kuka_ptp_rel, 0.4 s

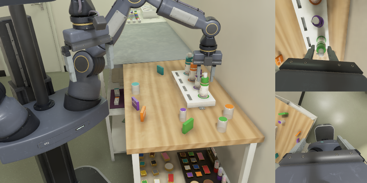R joints -48 30 1 74 -13 92 50, 373 56 310, 0 0 -100, 0 -100 0, 110. L joints 29 26 -19 75 -6 66 88, 397 569 114, 0 -1 -100, 75 66 -1, 44. Torso joints 503. Base. Camera 925 -224 564, -69 54 -48, 64 76 -5

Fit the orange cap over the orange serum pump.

L: PTP_REL {A1 -1.23, A2 -2.05, A3 -0.25, A4 -3.01, A5 -0.50, A6 5.17, A7 0.22}
